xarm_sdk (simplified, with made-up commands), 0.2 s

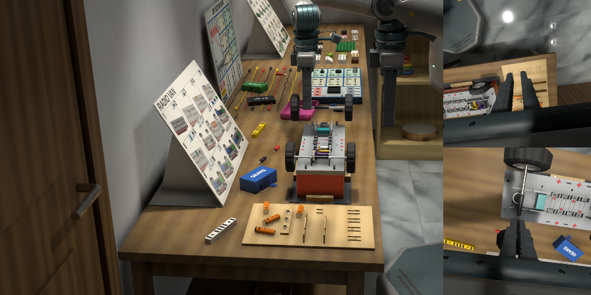R 535 -46 166, -1 -1 -100, 35 94 -1, 5. L 488 421 266, 0 0 -100, 35 94 0, 16. Base. Camera 1076 1739 760, -14 -92 -36, -98 18 -6
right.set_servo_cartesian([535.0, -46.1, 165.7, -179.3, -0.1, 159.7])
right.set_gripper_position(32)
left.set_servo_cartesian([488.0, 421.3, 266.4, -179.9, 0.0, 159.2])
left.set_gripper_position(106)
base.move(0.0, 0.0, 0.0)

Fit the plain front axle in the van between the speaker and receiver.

right.set_servo_cartesian([536.6, -23.6, 134.3, -179.6, 0.2, 159.7])
right.set_gripper_position(0)
left.set_servo_cartesian([488.3, 421.1, 266.3, -179.9, 0.0, 159.2])
base.move(-0.1, 0.1, 0.0)
